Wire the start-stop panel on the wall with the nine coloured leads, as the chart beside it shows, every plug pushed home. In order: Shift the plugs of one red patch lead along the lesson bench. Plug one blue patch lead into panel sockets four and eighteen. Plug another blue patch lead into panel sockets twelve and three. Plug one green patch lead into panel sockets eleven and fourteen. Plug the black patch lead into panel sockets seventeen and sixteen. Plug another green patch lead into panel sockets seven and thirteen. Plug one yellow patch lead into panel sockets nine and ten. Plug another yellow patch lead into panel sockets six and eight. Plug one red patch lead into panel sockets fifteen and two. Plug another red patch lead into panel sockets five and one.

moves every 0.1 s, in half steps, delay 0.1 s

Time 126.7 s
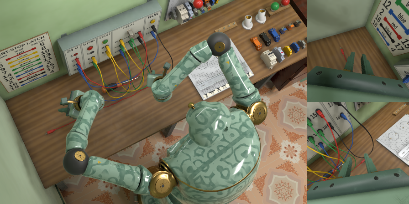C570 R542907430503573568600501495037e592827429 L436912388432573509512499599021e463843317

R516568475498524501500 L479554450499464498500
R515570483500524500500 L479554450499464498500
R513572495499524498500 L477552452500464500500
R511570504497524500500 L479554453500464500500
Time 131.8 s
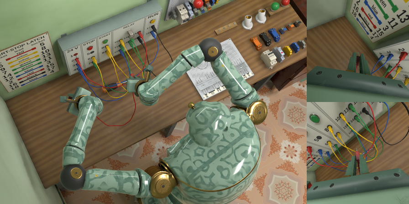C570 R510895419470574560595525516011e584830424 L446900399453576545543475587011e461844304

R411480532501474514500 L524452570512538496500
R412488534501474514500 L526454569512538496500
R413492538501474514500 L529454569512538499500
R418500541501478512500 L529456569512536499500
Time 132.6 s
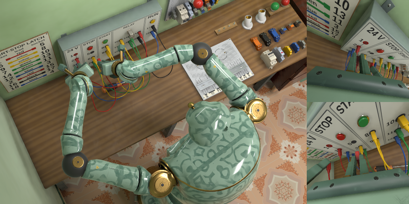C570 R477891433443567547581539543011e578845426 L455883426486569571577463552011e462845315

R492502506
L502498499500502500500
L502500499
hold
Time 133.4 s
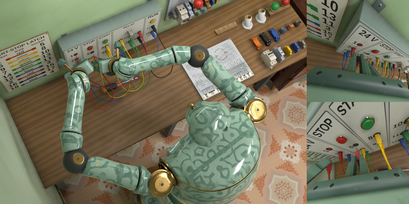C570 R473892436442567546581539544011e576847425 L456882431492567574581461544011e462846318

hold
hold
hold
R500498500 L497498505
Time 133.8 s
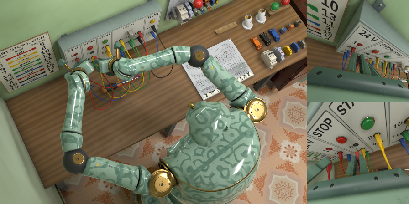C570 R473892436442567546581539544011e576847425 L457882431492567574581461544011e462846318

R498498501 L493498513
R498500504 L491498517
R497500505 L489498519
R496498508 L491498517
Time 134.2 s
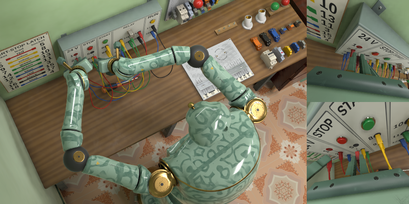C570 R473892437442567546581539544011e576848425 L455882433492567573581461544011e463847320

R494498512 L492498516
R494498515 L493498513
R493500513 L494498512
L496498508
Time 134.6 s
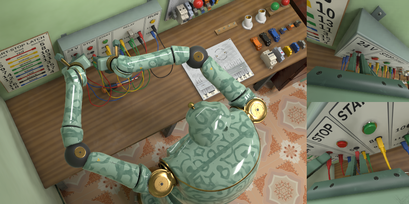C570 R471892439442567546581539544011e575849425 L453882437492567573581461544011e464847324

R498500507
hold
hold
L497498505
L495498509
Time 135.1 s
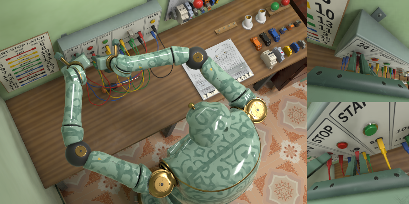C570 R471892440442568546581539544011e575849424 L453881437492568573581461544011e464847325

hold
hold
hold
L498498504
L500500500503498500510e499494493
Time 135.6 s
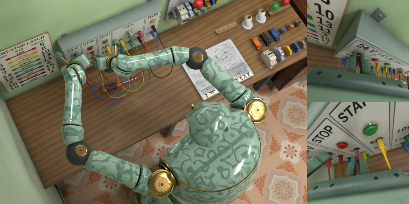C570 R471892440442568546581539544011e575849424 L453881438493568573581461544011e464848326

L500500500501500502506
L500500500501500502500
hold
hold
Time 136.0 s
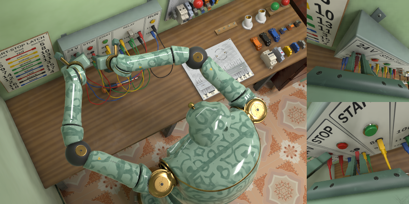C570 R471892440442567546581539544011e575849424 L453882438492567574581461544017e464847325

L503500495
L509500488
L509500483
L509500483
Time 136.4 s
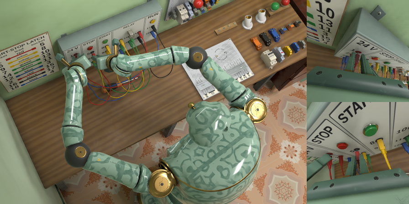C570 R471892440442567546581539544011e575849424 L454882436492567574581461544017e464847324

hold
hold
L500500500
L500500500499500498483
hold
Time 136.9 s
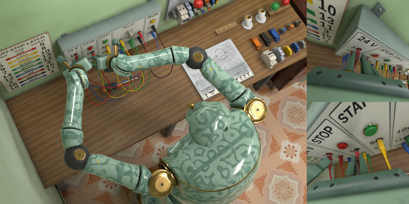C570 R471892440442567546581539544011e575849424 L455882434492567574581461544017e463846321

L500500500500500500500
hold
hold
hold
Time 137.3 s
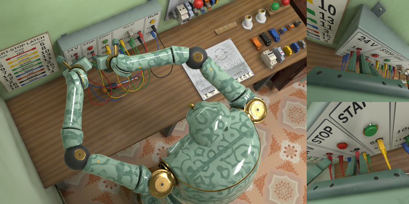C570 R471892440442567546581539544011e575849424 L455882434492567574581461544011e463846321

hold
hold
L498502501
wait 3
R494500512 L493502511
R489500521503502500500 L488502520501498502500
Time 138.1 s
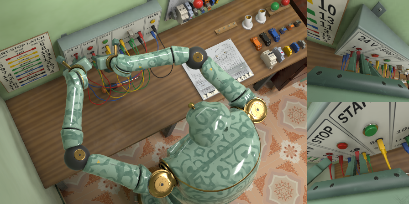C570 R471892440442567546581539544011e575849424 L455882434492567574581461544011e463846321

R487502528504502502500 L484502528
R482502535 L480504533504498502500
R483502534505500503500 L482504532
R485504530
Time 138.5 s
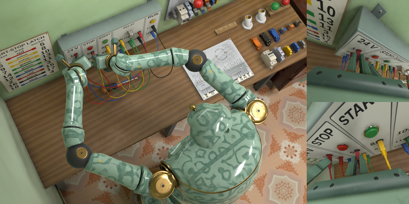C570 R470892441443568546581539543011e573851423 L454882436492568573581461544011e464847325

hold
L484504525
hold
hold
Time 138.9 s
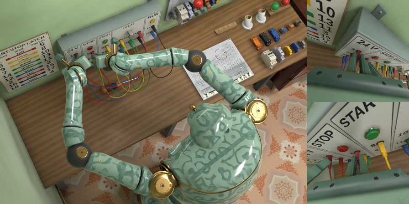C570 R470892442443568547581538544011e573851423 L454882436493568573581461544011e464847325

R494504515 L493504513
R501504504502500503510 L497504502505496503510
R503504500 L500504500
R502502496501500502500
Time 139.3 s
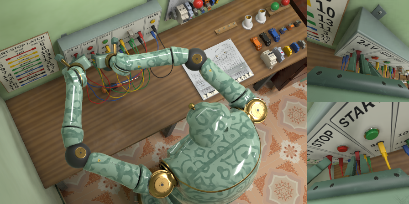C570 R470892443442567547581539544021e574850424 L453882436492567574581461544021e463847324

hold
R505494496 L502494493
R514486489 L502484480
R529472475 L508470461
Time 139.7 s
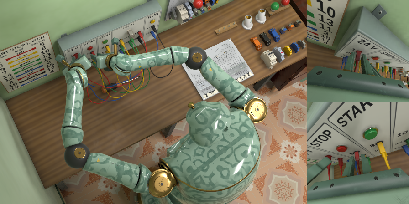C570 R470893442442566548581539544021e574850424 L454882436491566574581461544021e463847323

R547464450 L518462430
R561464432 L527466408
R566468423e535448508 L531470397
R568472421e532454505 L533474393
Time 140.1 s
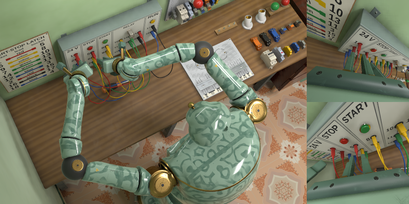C570 R479886433442566548581539544021e581841427 L457876423490566575581461544021e462844310

R568474421 L533474396
R564474427 L529476401
R551480439 L524480420
R537486456499502498500 L517486441
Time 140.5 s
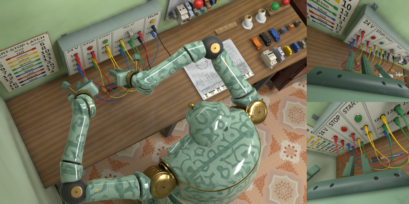C570 R493881417441565548580539545021e587831427 L463870402490566575581461544021e462846289

R518494478 L509494470
R507498492
hold
hold
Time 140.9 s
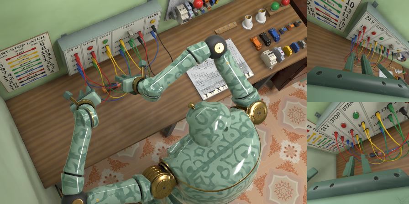C570 R498879412442566548581539544021e588827426 L465869394491566575581461544021e463848282

hold
L502498499
L502498499
L503496498
hold
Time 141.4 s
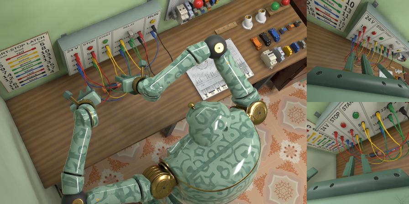C570 R498879412442566548581539544021e588827426 L465869394491566574581461544021e463848283

hold
hold
hold
hold
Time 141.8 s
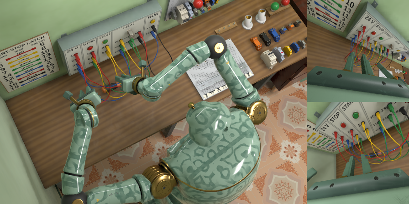C570 R498879412442566548581539544021e588827426 L465868394491566574581461544021e463848282

hold
hold
hold
hold
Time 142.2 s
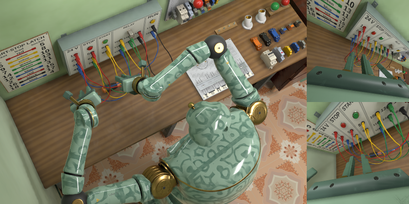C570 R498879412442566548581539544021e588827426 L465868394491566574581461544021e463848282

hold
hold
hold
hold
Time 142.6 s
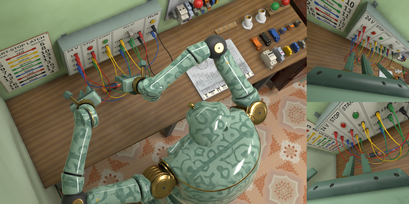C570 R498879412442566548581539544021e588827426 L465868394491566574581461544021e463848282

done
